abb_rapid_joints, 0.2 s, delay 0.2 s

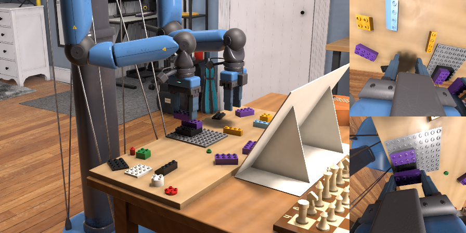R joints -38 -7 106 0 -100 -50, 319 -26 100, 0 -1 -100, 100 -3 0, 63. L joints -10 -6 103 1 -98 10, 387 157 95, 0 -1 -100, -1 -100 1, 44. Torso joints 756. Base. Camera 1198 -1174 561, -59 74 -31, 78 62 -1
T_ROB_R: MoveAbsJ [-37.7,-6.8,105.7,-0.1,-99.6,-50.4], vmax, fine, tool0;
T_ROB_R: g_MoveTo 62.5;
T_ROB_L: MoveAbsJ [-10.2,-5.6,103.4,0.6,-98.3,9.8], vmax, fine, tool0;
T_ROB_L: g_MoveTo 43.5;
Set_torso [756.5];
Set_base [0.0,0.0,0.0];

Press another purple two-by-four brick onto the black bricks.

T_ROB_R: MoveAbsJ [-39.1,-6.1,103.9,0.0,-98.5,-50.4], vmax, fine, tool0;
T_ROB_R: g_MoveTo 52.7;
T_ROB_L: MoveAbsJ [5.6,1.3,94.5,-0.1,-96.1,-6.1], vmax, fine, tool0;
